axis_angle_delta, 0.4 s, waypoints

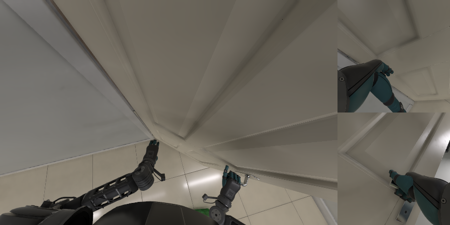R 172 -347 982, 66 -36 -66, 57 -33 75, 0, tips 63 96 80, 22 43 71, 5 46 66, -12 47 68. L 228 89 982, 0 0 -100, -100 0 0, 96, tips 15 12 123, 21 -106 124, 4 -106 125, -13 -107 122. Base. Camera 216 7 1710, 36 4 -93, 11 -99 0

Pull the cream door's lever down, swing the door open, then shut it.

right position: 3.3 -1.6 0.2; rotation: -0.05 0.06 1.00 3.3; thumb: -0.1 0.0 0.0; index: 0.0 0.1 -0.1; middle: 0.0 0.1 0.0; ring: 0.0 0.1 -0.1
left position: 0.0 -0.2 0.0; rotation: -1.00 -0.03 0.01 0.1
base: 0.0 0.0 0.0
